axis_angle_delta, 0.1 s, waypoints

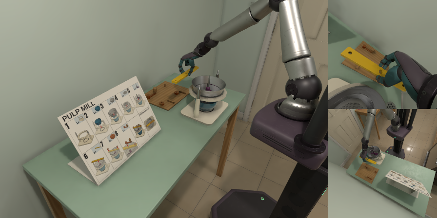R 649 19 197, 3 1 -100, 96 27 4, 27, tips 15 25 124, 24 67 125, 6 67 125, -11 43 56, -22 42 51. Base. Camera -158 860 719, 64 -53 -56, -64 -77 1

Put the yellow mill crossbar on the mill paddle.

position: -9.7 -2.7 6.4; rotation: -0.96 0.05 0.29 0.6; gripper: 1.3; thumb: 0.2 2.2 -0.7; index: -0.1 -1.1 -0.3; middle: 0.0 -1.0 -0.4; ring: 0.0 0.0 0.0; little: 0.0 0.0 0.0
base: 0.0 0.0 0.0
